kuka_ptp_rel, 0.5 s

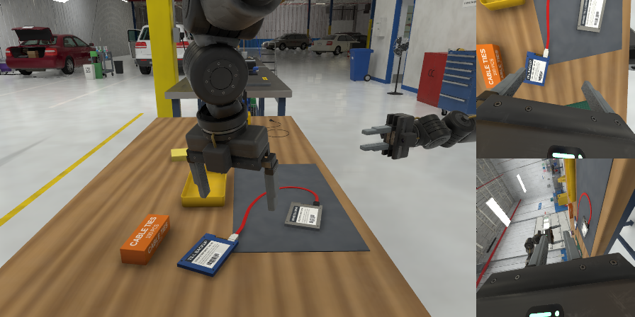R joints 27 31 -59 108 -7 -1 -51, 497 16 120, 44 90 0, 0 0 -100, 30. L joints 108 64 -121 92 -63 18 -130, 507 469 126, 8 -25 -96, -94 -35 2, 110. Torso joints 734. Camera 169 800 362, 67 -66 -34, -71 -71 -1

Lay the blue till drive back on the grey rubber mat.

R: PTP_REL {A1 -0.04, A2 0.03, A3 -0.01, A4 0.08, A5 0.03, A6 -0.02, A7 -0.04}
L: PTP_REL {A1 0.49, A2 0.46, A3 0.29, A4 0.92, A5 -0.60, A6 -0.20, A7 0.39}
